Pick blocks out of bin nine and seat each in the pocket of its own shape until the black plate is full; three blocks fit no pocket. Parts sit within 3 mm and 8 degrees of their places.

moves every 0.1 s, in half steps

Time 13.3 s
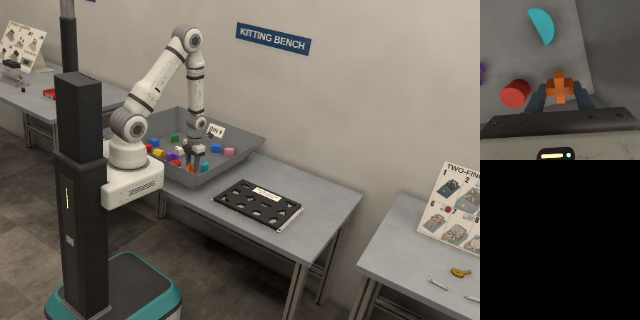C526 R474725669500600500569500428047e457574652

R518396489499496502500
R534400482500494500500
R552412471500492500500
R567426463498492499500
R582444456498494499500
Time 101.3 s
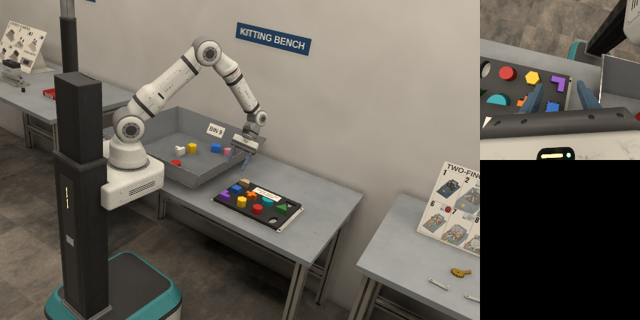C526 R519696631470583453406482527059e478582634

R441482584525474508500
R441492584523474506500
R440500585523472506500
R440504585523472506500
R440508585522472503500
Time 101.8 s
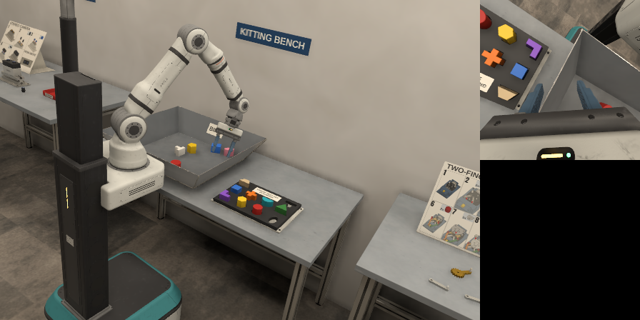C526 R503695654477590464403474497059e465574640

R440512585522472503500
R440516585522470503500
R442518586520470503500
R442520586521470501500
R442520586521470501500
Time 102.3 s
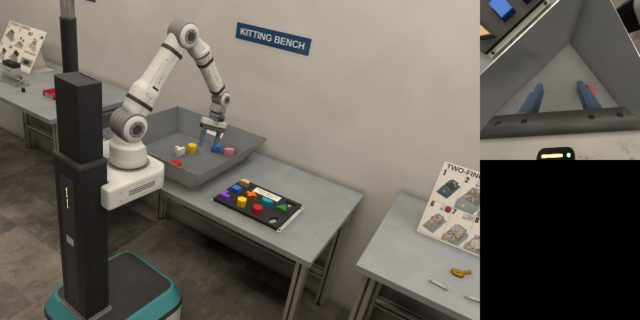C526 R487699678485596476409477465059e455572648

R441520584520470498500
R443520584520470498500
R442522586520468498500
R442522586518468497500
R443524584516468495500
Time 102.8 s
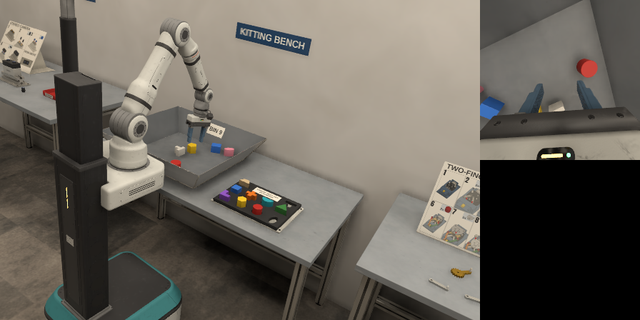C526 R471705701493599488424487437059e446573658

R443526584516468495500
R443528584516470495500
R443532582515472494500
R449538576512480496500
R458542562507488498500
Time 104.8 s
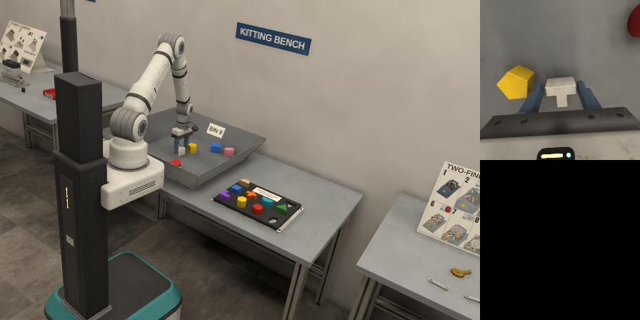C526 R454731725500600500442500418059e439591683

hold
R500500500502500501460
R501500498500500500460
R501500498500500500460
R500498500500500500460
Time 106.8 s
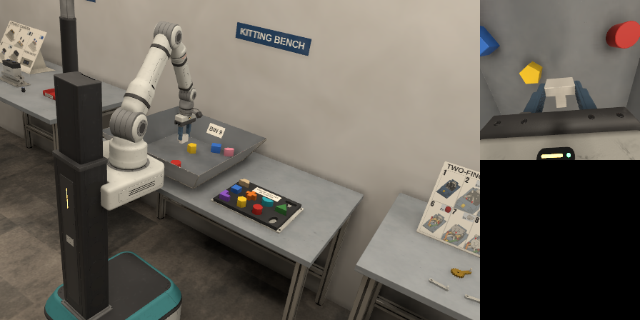C526 R458710722500600501448501415049e437579671

R561428457499476502500
R571442450498474499500
R577454446498472499500
R580462442500470500500
R583470439500472500500
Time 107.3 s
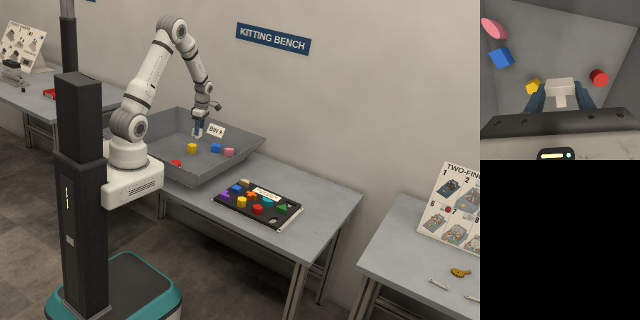C526 R478696708499600501472501404049e443570655

R586478438498472499500
R585482440498472499500
R587486440501470498500
R588490439501470498500
R586492438500472500500
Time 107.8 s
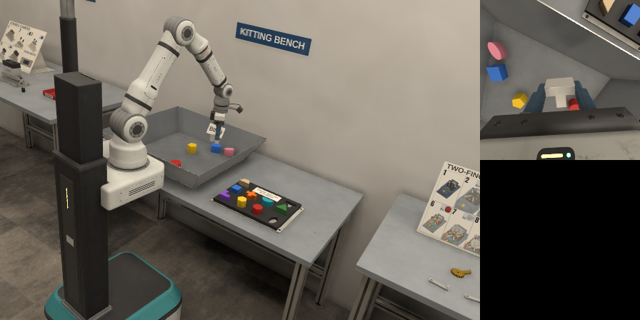C526 R502692691500600501498501400049e451569645

R586496438498472499500
R588498439499472497500
R588498439501472498500
R588500439500472500500
R588504439500470500500
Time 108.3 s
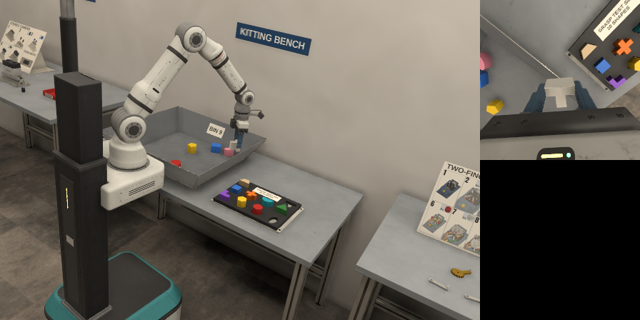C526 R525691673500600500525501403049e463572638

R587504440498470499500
R586504438499472497500
R586506438501472498500
R588510439500472500500
R588512439500472500500
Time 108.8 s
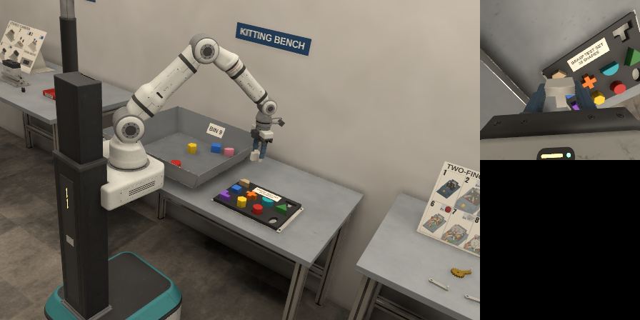C526 R549693656500600500550500414049e476579632

R587514440501472498500
R585516440499472497500
R583522439499470497500
R585528440501470498500
R583534441500472500500
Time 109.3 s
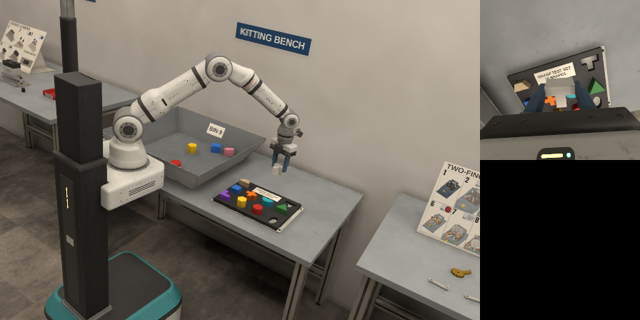C526 R572699639500600500572500431049e491592625

R580542444500474500500
R571556450501476498500
R563568456499478497500
R544578470499486497500
R524580485501494498500
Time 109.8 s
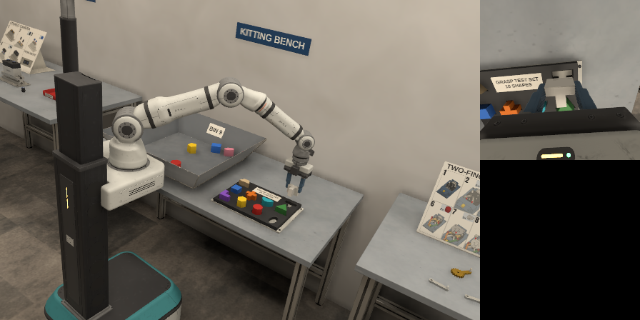C526 R587715628500600500583500445049e505613619

R508564494
R503544499
R500522500
hold
hold
hold
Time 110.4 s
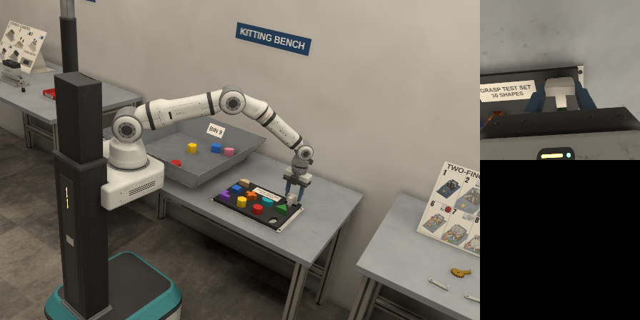C526 R589725627501600500584499445049e508620619

hold
R496502499
R495504496
R497506497498500499500
R500508500
R500510500
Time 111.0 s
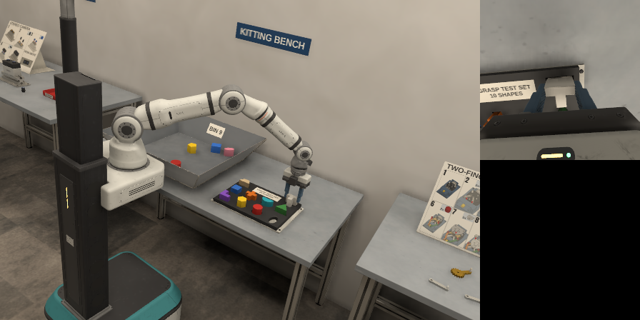C526 R588727627501600499584499445049e508621619

R500512500
R500512500
R500510500
R500510500
R498508499
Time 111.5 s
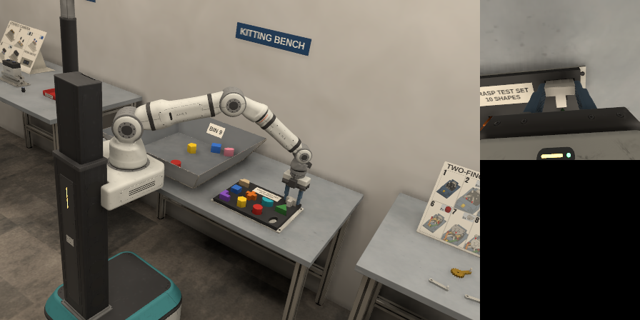C526 R588730627501600499584499445049e509623619

R498506499
R500504500
hold
hold
R500500500
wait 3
R500500500500500500510
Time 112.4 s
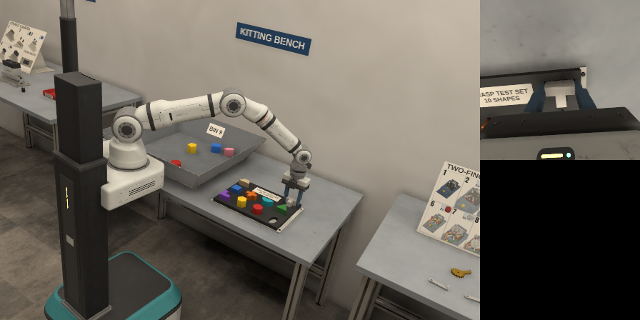C526 R588730627501600499584499445049e509623619

R500500500500500500509
hold
hold
hold
hold
R500492500
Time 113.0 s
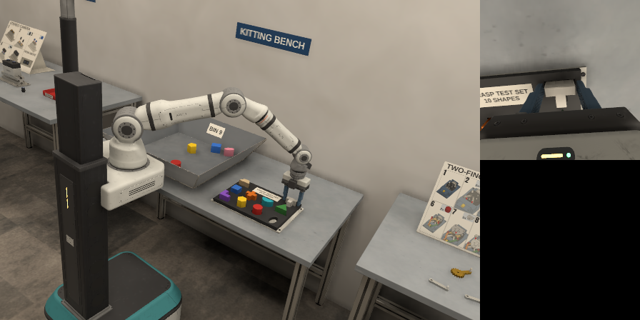C526 R588730627501600499584499445058e509623619

R500476500
R496454505
R487436519
R475428538500504500483
R459438560500512500500
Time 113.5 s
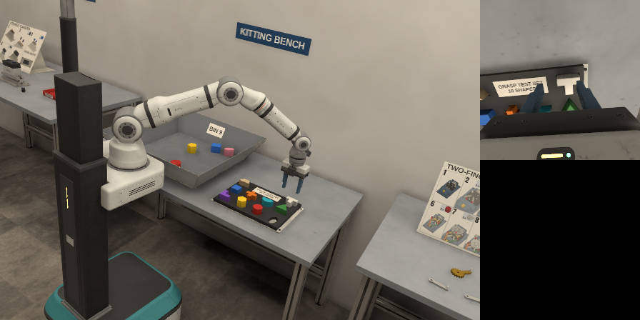C526 R586718631502600499583498444058e504613621

R449450578499516502500
R446460587501516503500
R443466589502518501500
R441470588500518500500
R441472588499518502500
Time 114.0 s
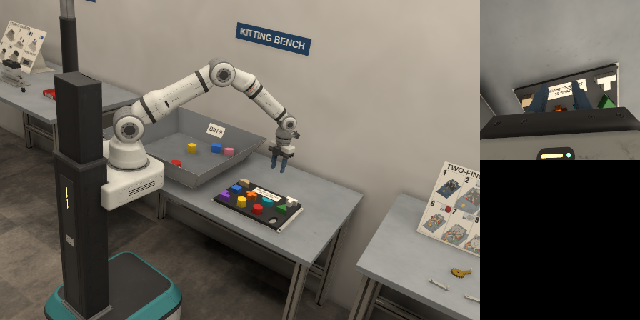C526 R569706657501600499572499430041e494599632

R443476589499518502500
R443478589500518500500
R441478590502518501500
R443478591502518501500
R443482590499518502500
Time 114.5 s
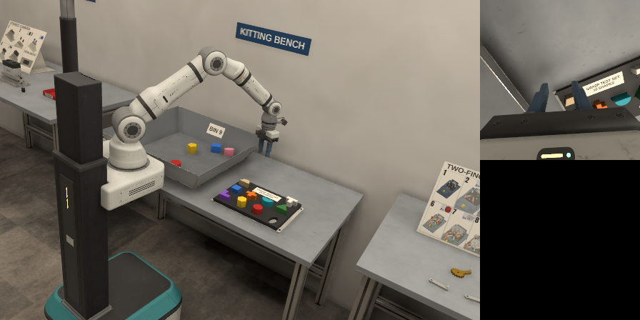C526 R554700681501600500559499419041e485592644

R442482592499518502500
R440484592502518501500
R441486590502518501500
R441490590500518500500
R442494592500518500500
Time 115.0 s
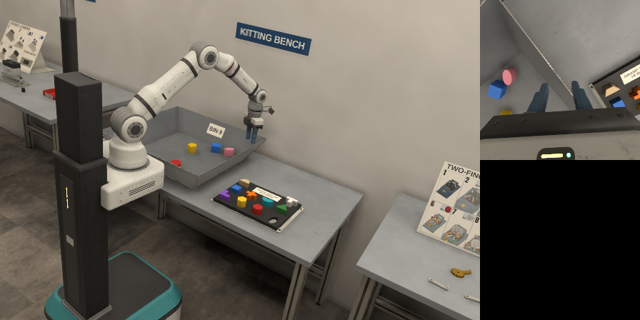C526 R538697707501600499544499410041e476591656

R442500592500518500500
R441506590502516501500
R441514590502516501500
R443524589500518500500
R448542582500518500500
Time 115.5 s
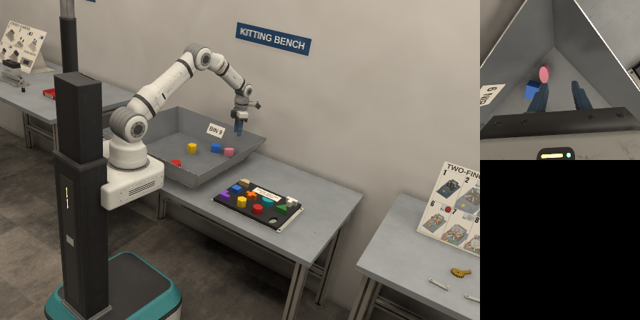C526 R522701732501600499528499404041e469596669

R456560570502514501500
R470572547502510501500
R483572526502506501500
R492558510
R497538503
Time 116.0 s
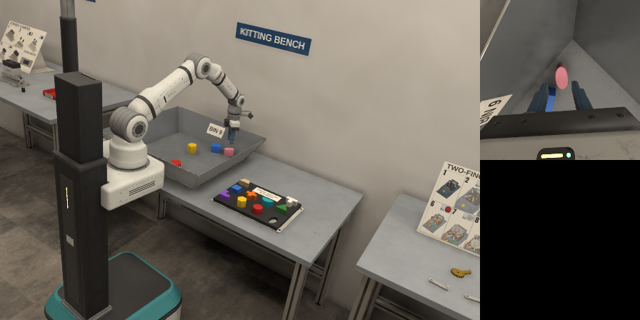C526 R517718741500600500522500402041e469608679

R498516499500500500500
hold
hold
hold
R501510498
R501524496
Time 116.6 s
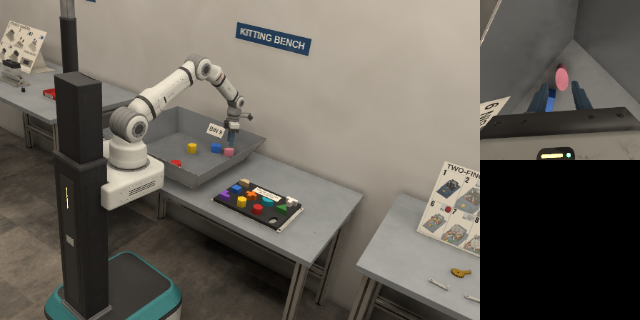C526 R517720741500600500522500402041e469609680

R500538494
R499542496
R501538498
R500532500
R500522500
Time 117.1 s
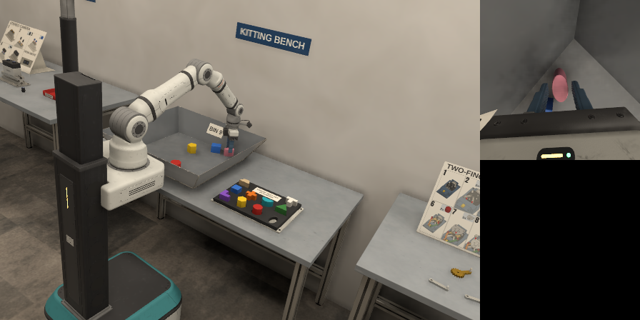C526 R517730740500600500522500402041e471615682

R500512500
hold
hold
R498500499500500500460
hold
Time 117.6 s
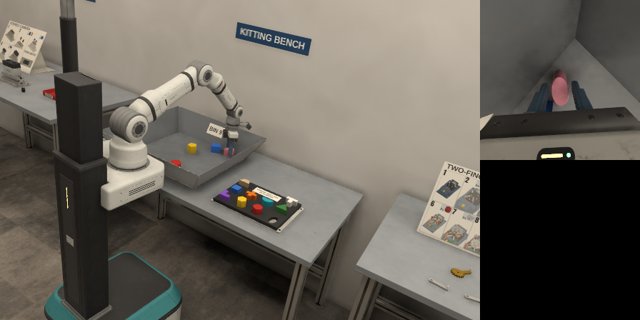C526 R516732740500600500522500402040e471616682

hold
hold
hold
hold
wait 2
R500480500
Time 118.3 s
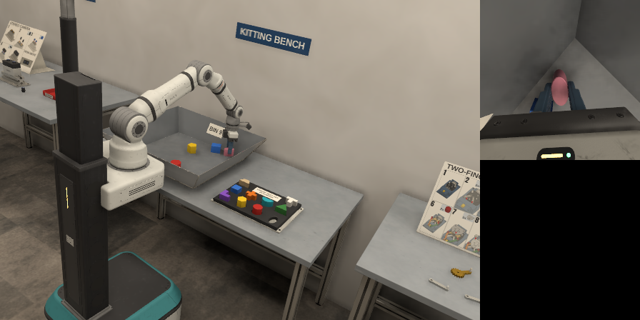C526 R516731740500600500522500402027e471616682

R500456500
R501426496
R503408491500498500500
R508402477500494500500
R513406462499490502500
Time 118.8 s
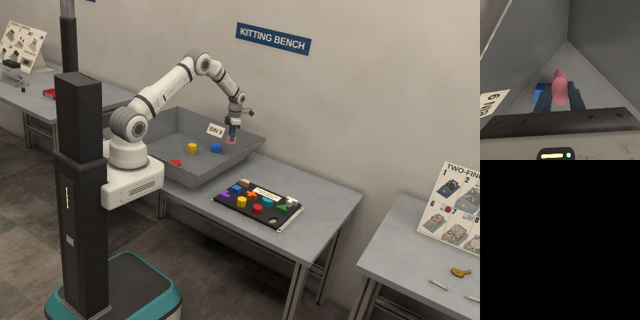C526 R518710736500600500525500403027e468603676

R521416442499486502500
R526430427500486500500
R528446415500486500500
R531460407498484499500
R532474403498484499500
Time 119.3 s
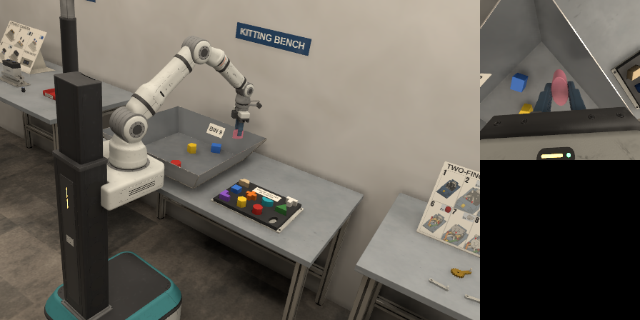C526 R524695717500600500537500407027e467588661

R533482401500486500500
R533488401499486502500
R533494399498486499500
R533500399498486499500
R533504399500484500500
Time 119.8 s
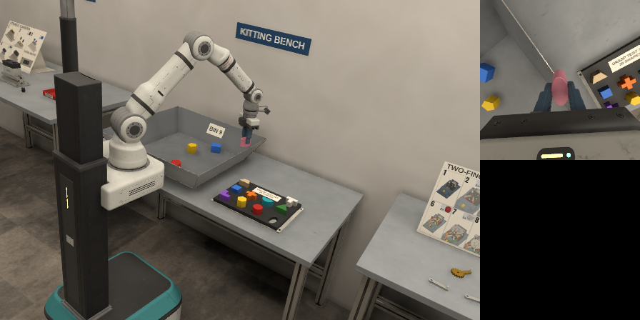C526 R534693687500600500550500414027e470580647

R535508400500484500500
R533510399498486499500
R533512401498486499500
R533514401500486500500
R533516401500486500500
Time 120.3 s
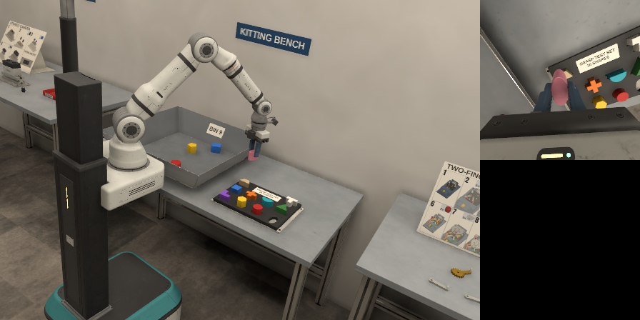C526 R543696660500600500562500421027e475579634

R533518401500484500500
R533520401498484499500
R533520401498486499500
R532522403500486500500
R534522404500486500500
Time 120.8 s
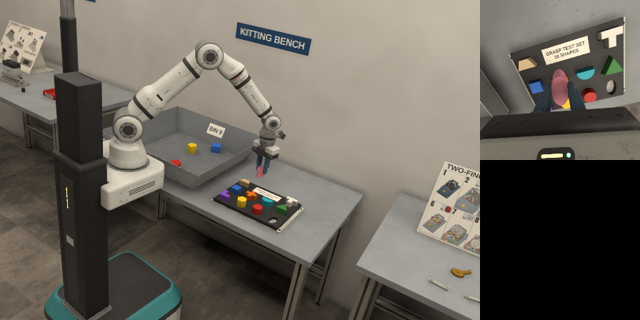C526 R551701636500600500572500430027e482582622

R535524402498486499500
R532526403498486499500
R532528403501484498500
R534530404501484498500
R532536405500488500500
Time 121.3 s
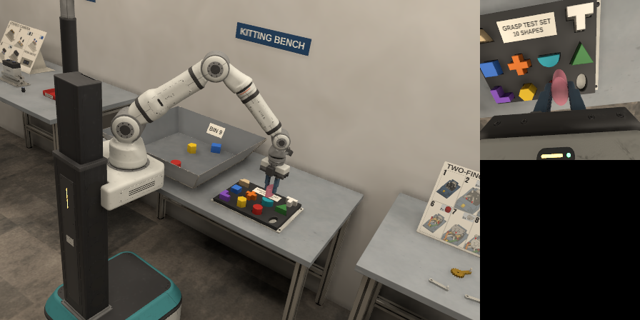C526 R561710606500600500582500442027e490589609

R530540411498490499500
R525548426498492499500
R518554447
R509550472
R503538491
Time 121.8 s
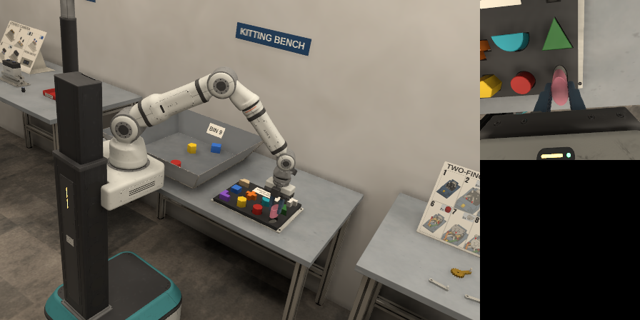C526 R565723591500600499584500446027e498600599

R500520500
hold
hold
R500500500
hold
R500504500501500498500
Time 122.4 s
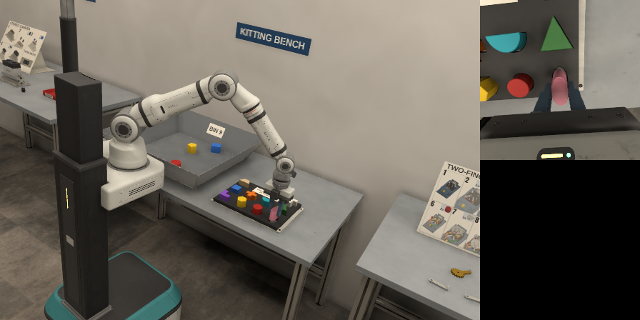C526 R565725591500600499584499446027e499601599

R500508500501502498500
R500510500
R500510500
R500510500
R500512500
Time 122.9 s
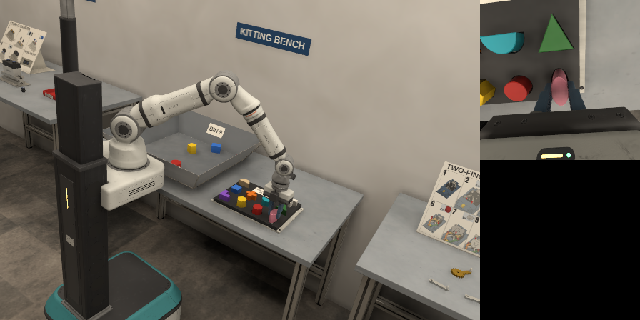C526 R565728591501600500583499445027e499603599

R500512500
R500510500
R500508500
R500508500
R500508500
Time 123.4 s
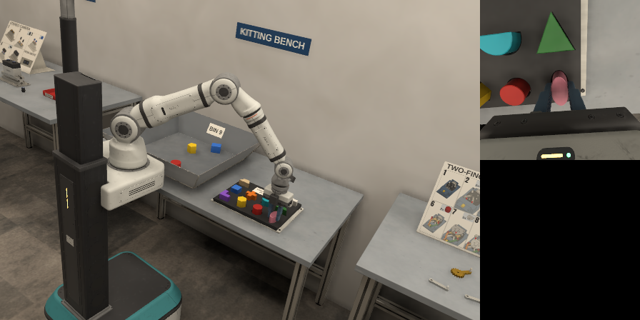C526 R565730591501600500583499445027e501605599

hold
R500502500
hold
hold
R498502499500500500510
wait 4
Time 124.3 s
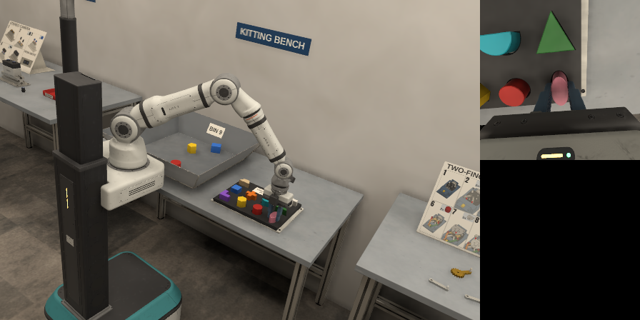C526 R565731591501600499583499445031e501605599

hold
hold
hold
R500494500
R502482501
R500462500
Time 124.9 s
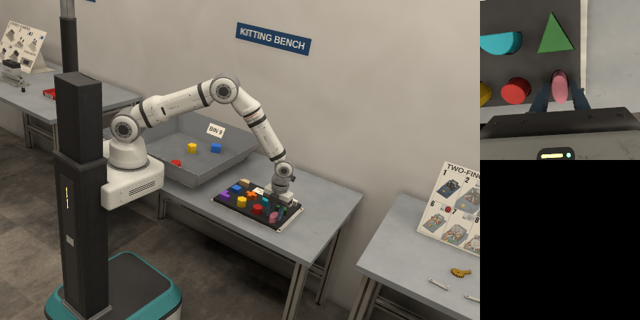C526 R565728591501600499583499445037e500604599

R500440500
R501420498501500498529
R500410500
R500412500
R500422500
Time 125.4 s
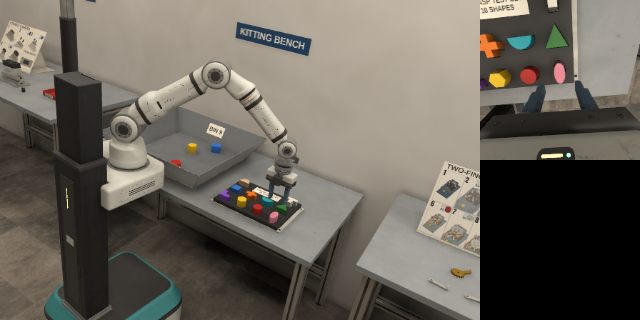C526 R565707591502600500583498445057e492592600

R500438500
R500458500
R500476500
hold
R500496500
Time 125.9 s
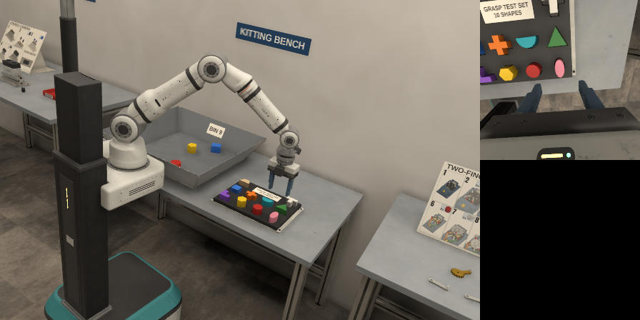C526 R565698591502600500583498445066e488587600

hold
hold
hold
hold
hold
